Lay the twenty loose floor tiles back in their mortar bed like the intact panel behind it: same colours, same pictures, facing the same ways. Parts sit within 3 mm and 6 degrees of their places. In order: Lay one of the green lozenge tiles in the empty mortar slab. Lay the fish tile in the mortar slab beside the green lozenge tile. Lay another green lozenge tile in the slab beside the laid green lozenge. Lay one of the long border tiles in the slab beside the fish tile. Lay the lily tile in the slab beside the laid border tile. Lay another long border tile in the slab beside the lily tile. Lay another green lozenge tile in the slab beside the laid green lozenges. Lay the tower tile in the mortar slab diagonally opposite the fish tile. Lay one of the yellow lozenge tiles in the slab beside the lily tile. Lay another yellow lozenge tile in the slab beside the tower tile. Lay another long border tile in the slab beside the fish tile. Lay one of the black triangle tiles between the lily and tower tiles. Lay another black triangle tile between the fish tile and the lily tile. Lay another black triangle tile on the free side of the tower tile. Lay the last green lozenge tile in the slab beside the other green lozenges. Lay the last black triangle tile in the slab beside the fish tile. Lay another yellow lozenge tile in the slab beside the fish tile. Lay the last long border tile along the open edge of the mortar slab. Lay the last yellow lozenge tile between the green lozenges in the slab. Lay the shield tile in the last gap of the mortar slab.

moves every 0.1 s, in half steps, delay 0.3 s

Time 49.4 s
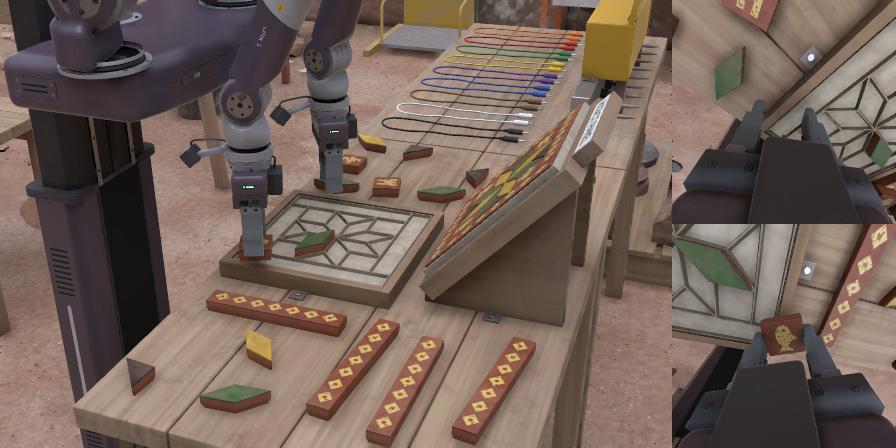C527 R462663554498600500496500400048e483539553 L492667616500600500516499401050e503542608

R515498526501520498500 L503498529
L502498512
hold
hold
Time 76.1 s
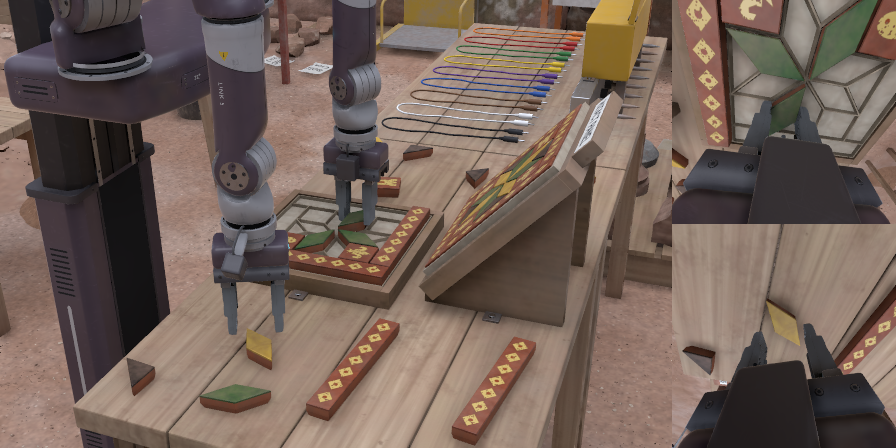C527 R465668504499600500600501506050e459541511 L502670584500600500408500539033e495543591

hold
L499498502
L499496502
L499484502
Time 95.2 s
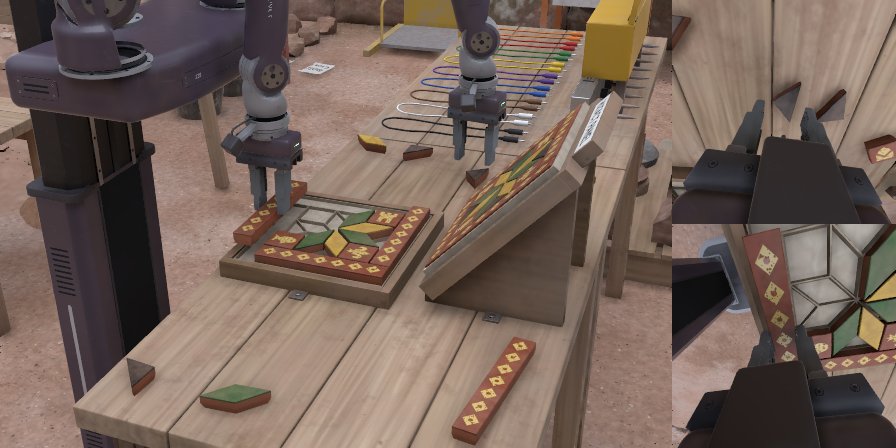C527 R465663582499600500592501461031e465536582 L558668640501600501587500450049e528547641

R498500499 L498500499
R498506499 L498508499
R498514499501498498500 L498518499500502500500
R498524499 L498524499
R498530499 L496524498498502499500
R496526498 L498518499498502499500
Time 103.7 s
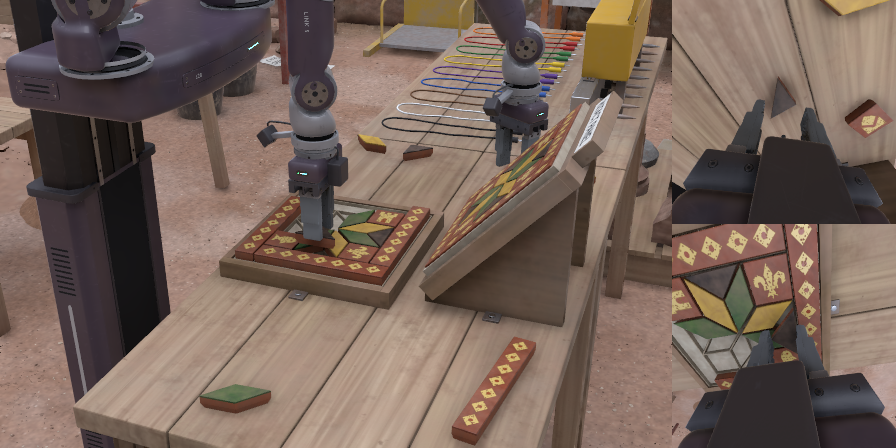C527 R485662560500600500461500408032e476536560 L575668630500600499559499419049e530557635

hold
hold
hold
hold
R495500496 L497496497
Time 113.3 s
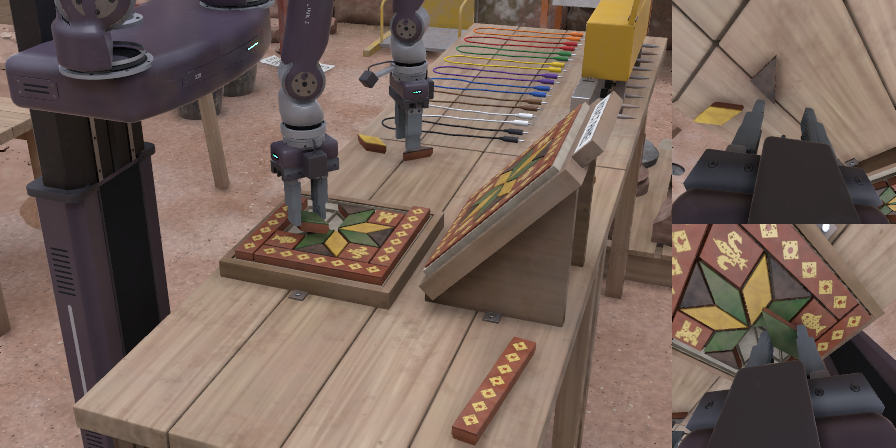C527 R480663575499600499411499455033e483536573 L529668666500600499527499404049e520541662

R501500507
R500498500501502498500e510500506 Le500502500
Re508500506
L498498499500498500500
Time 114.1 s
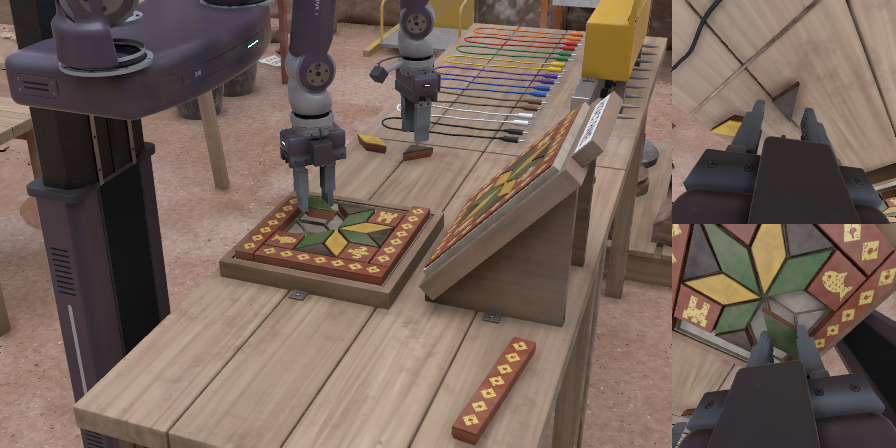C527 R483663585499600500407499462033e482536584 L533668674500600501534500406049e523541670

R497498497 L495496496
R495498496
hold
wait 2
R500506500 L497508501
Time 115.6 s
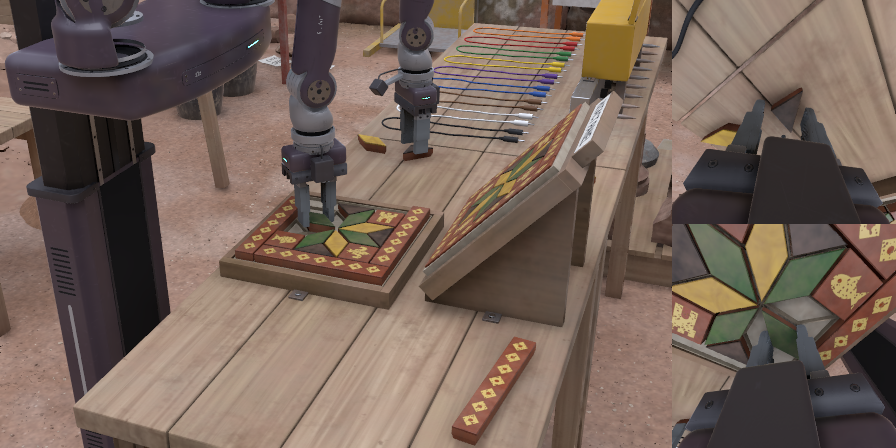C527 R483670584499600500407499462033e484543585 L533674674500600500535500406049e523548670

hold
R498496499 L498496499
R496484498 L496484498
R495474496 L495472496
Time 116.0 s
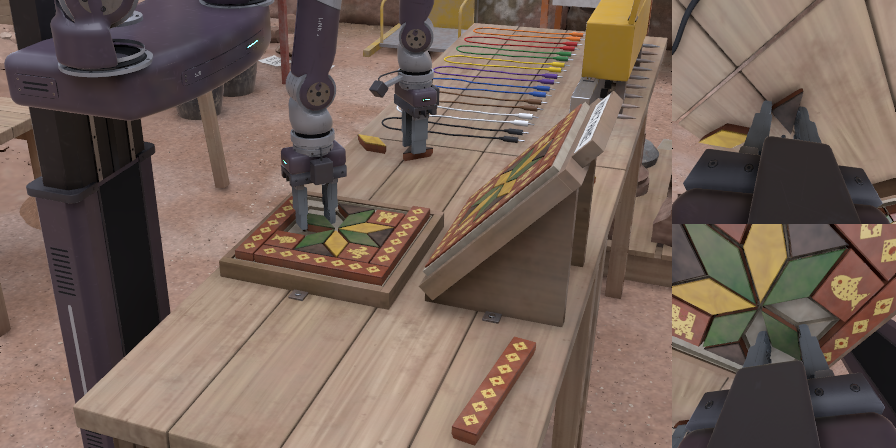C527 R483671584499600500407499462039e484544585 L532675674500600500535500406032e523548670

R493470486 L488460487500510500500
R491472475500500500508 L480456470500522500500
R483480456 L465458449500536500500
R476488438 L452464428500550500500
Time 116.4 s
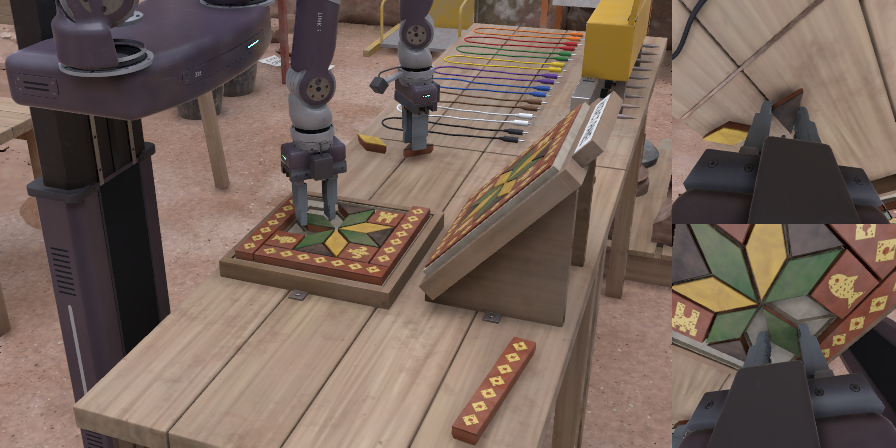C527 R483668584499600500407499462039e484541584 L533672673500600500535500406032e523546670

R470494421 L438472410500564500500
R466496410 L430480396500574500500
R466496404 L426488390500580500500
R466494404 L426494390497582501500
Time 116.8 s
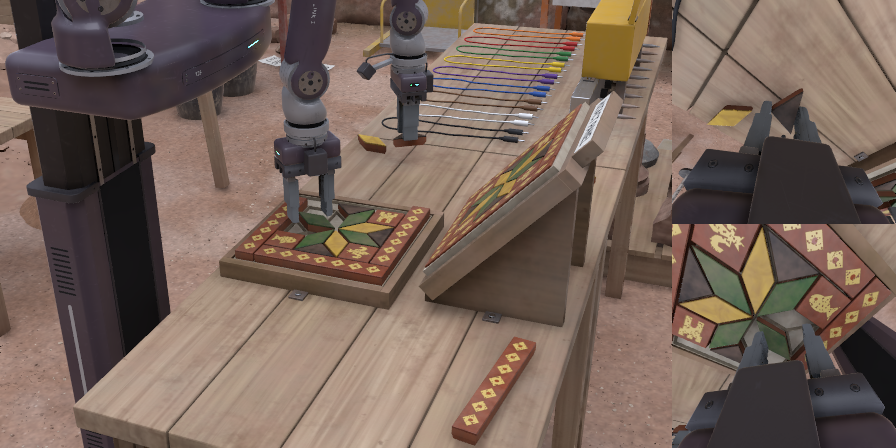C527 R480664576499600500407499462047e484537577 L527664664500600501512500401032e517537661

R465494406 L428498392497582501500
R465494406 L428500390497582501500
R464494403 L430502391497582501500
R464494403 L428504390497582503500
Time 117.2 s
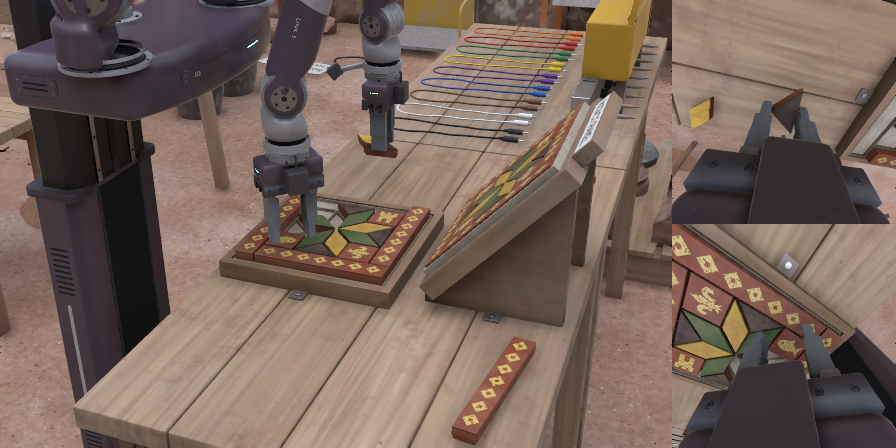C527 R473663557499600501407500462047e486537556 L514661642501600501458502409032e502535642

R466496404 L430504391497582501500
R466496404 L430502391497582501500
R466496404498500499500 L432500392497580501500
R467496406 L431502394498580504500
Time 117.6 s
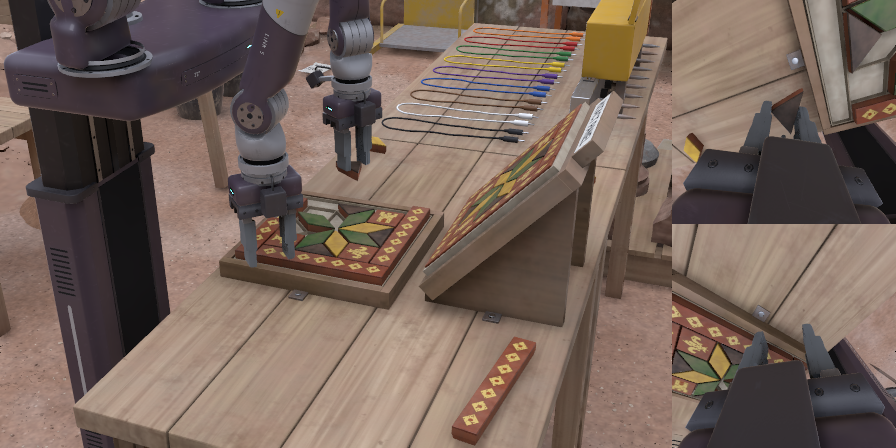C527 R466662538499600501407500462047e480536532 L500661619501600501415501447032e490535624

R471496412 L437502401498574504500
R475496425 L444502414499564502500
R482496445 L459500438497548501500
R488498467 L473500461497532501500
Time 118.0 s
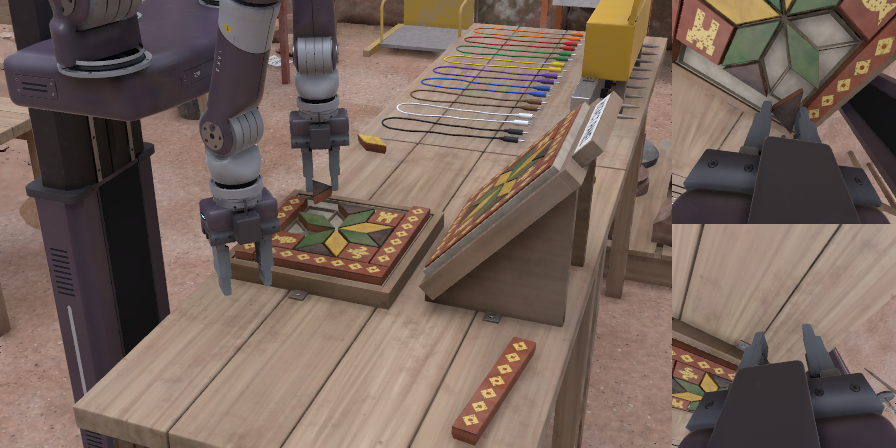C527 R459661519500600502407501462047e467535511 L486662597501600500400501502032e479536605

R495498485 L487500484
hold
L499498502
R499498502
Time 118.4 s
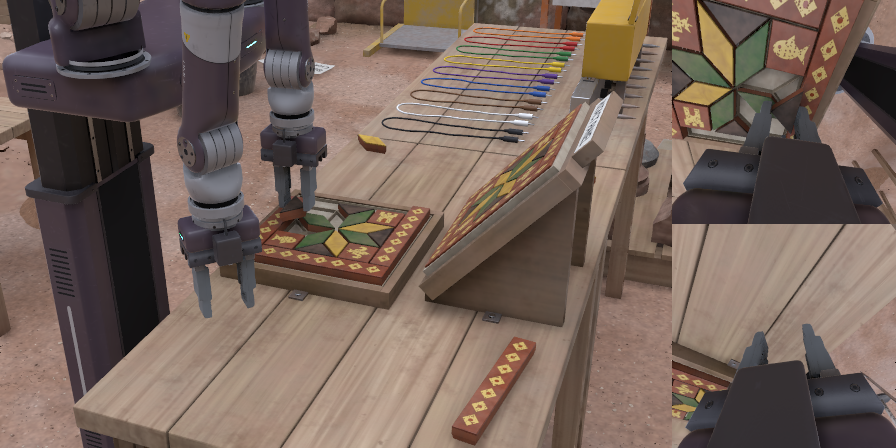C527 R455661506500600501407501462047e458534503 L477662582501600500407501537032e472536592

hold
hold
R500498504 L500500504
hold
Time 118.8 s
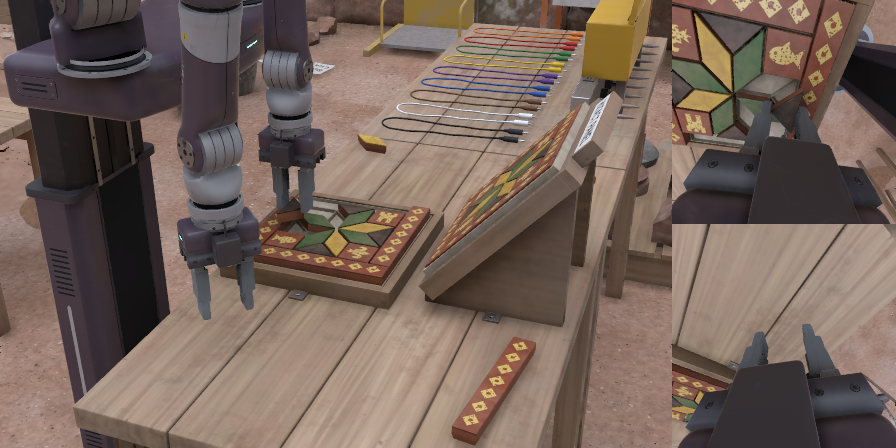C527 R455661506500600501407500462047e457534502 L476662582501600500408501539032e472536591

R500498504 L500500504
hold
hold
L501506503
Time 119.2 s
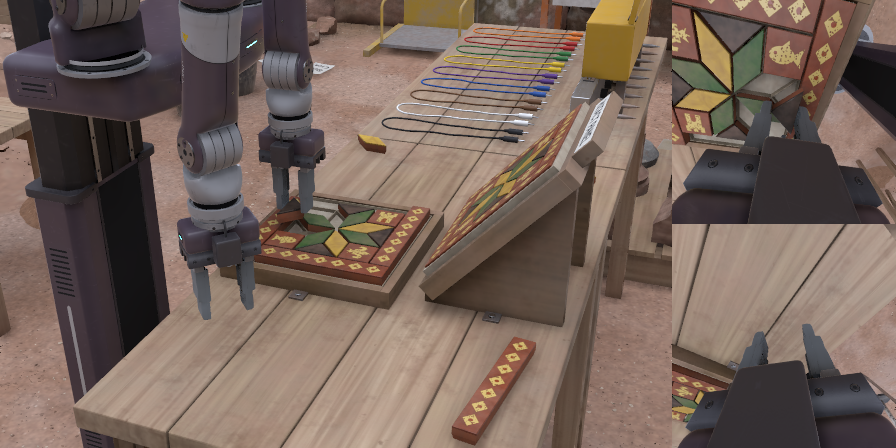C527 R455661506500600501407500462047e458534503 L476662582501600500408501539032e472536591

L501514503
L500520504
L499520502500502500500
L498518504
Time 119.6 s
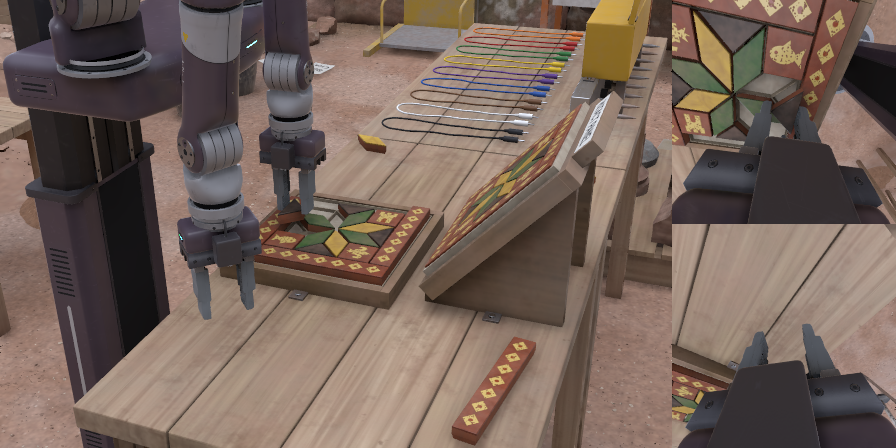C527 R455661506500600501407500462047e458534503 L477663582501600500408501539032e472537591

L499512502
L499506502
L499502502500500500510
L499500502500500500506
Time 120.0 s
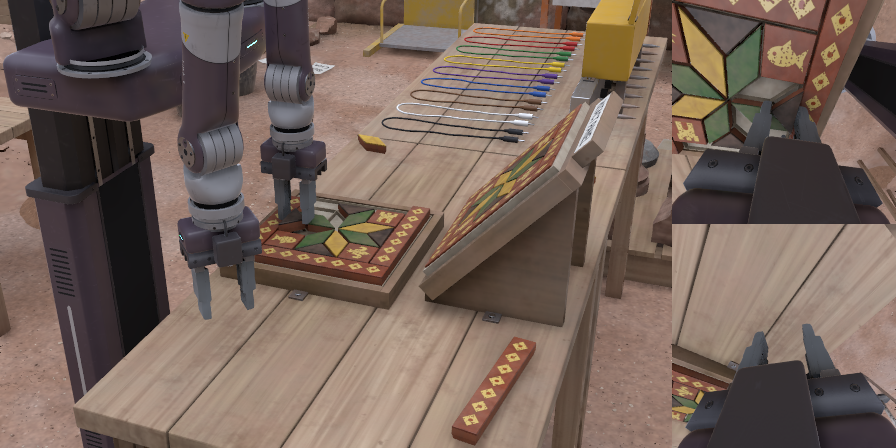C527 R455661506500600501407500462047e458534503 L477668582500600500408500539032e473541591

hold
hold
R501498503500498500500 L499496502
R506498500500492500500 L499484502
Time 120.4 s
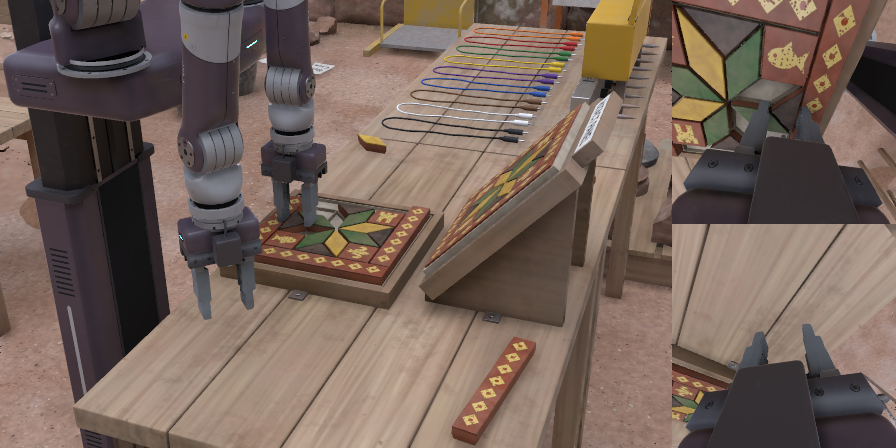C527 R455661506500600501407500462047e458534503 L477668582500600500408500539038e473542591

R514498497500486500500 L500474506
R525498491500474500500 L506476518500496500500
R533498488500464500500 L510486528500494500500
R525498491500474500500 L507494525
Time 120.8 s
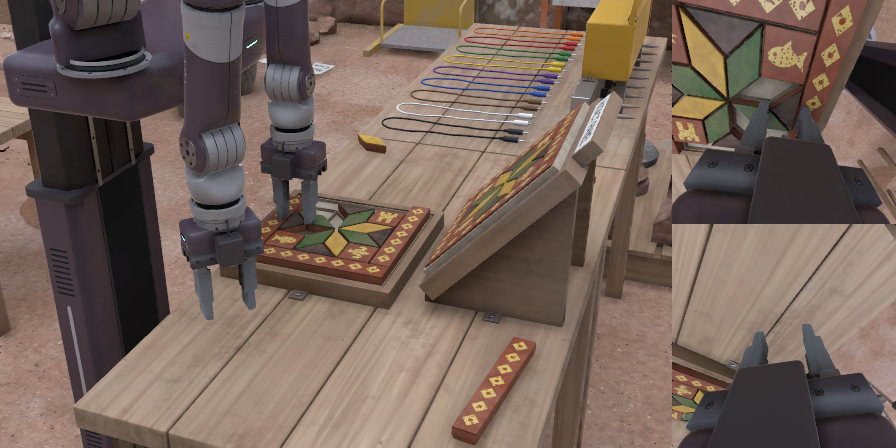C527 R456661506500600501409500459047e458534503 L477666582500600500408500539038e473541591

R512498498 L502496512
L498498504
hold
hold
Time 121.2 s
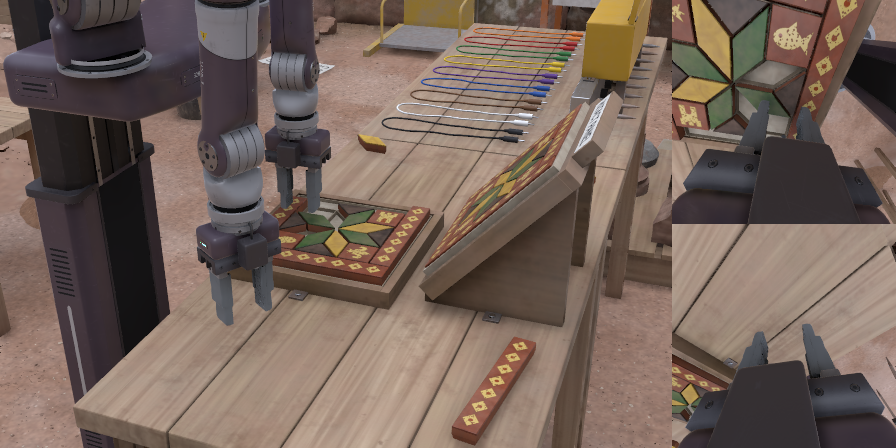C527 R462661503499600501418500443047e460534504 L478664586500600500407500537038e474538594

hold
R504498502500494500500 L503500510498498499512
R528500490500472500500 L513500538498492499500e520498519
R551500480498448499500 L526498569500488500500e547496522
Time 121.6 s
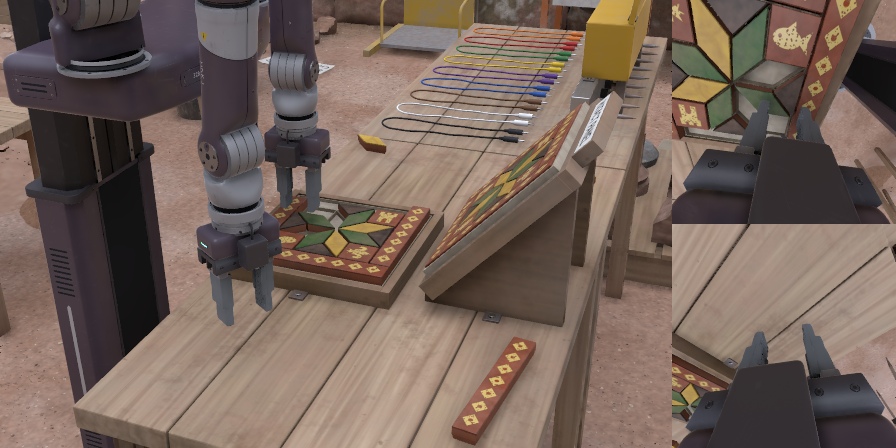C527 R462662503500600501418500443047e460534504 L478664586500600500407500537038e474537594

R559502479500442500500 L531500588500484500500e520502582
R556502480500446500500 L530502595497484497500e506506600
R551502480501446498500 L528504600499482497500e509504599
R557502478501440498500e507508505 L530502612501480498500e611504524
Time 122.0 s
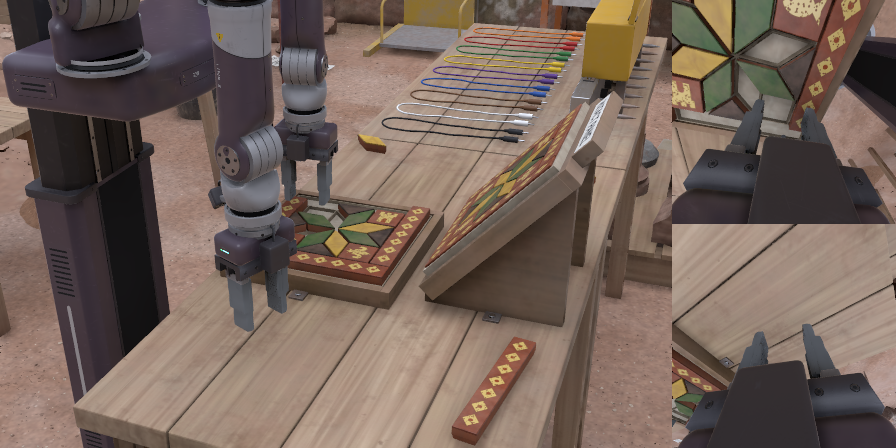C527 R468662500499600501434500425047e463535506 L482664595499600501405498531050e478537599

R565504473500434500500e508512508 L531504623501478498500e643508535
R571506469498432499500 L549508650506474492500e641516588
R572510471500432500500e513518505 L547512671509474493500e597518652
R570504477498432499500e523532503 L526508653505476498500
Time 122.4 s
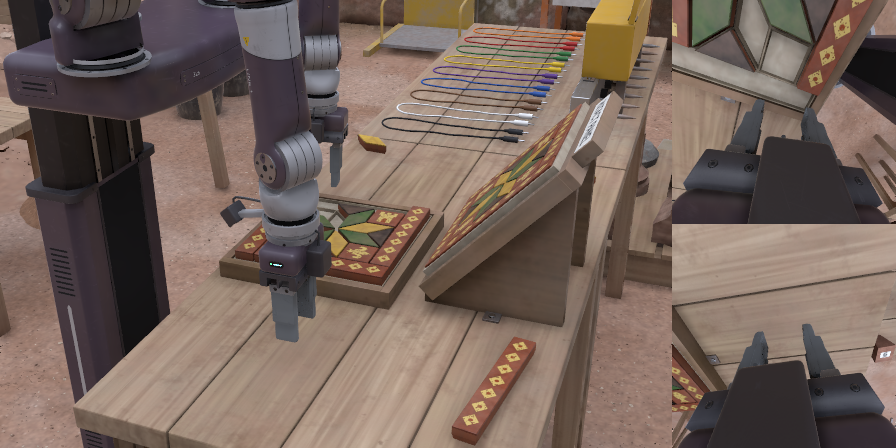C527 R480663495499600501470501405047e467538507 L486664612496600496402497520050e484538615

R566502477498430499500e524536505 L515506638503476497500
R565504473499430497500e521540507 L512504633503476497500
R569506470501430498500 L513504631503478499500
R569504468500432500500 L511504632503478499500
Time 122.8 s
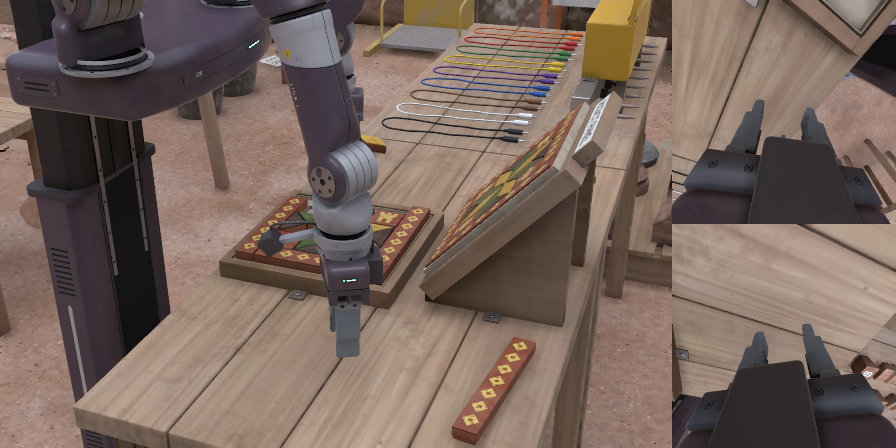C527 R495665489498600501519501402047e472544509 L495666644499600498400499502050e505540641

R566504471498434499500 L507504630503478499500
R560502475499438497500 L504502621503480499500
R552500478499448497500 L500500604504484500500
R535500484499464497500 L500498574504488502500
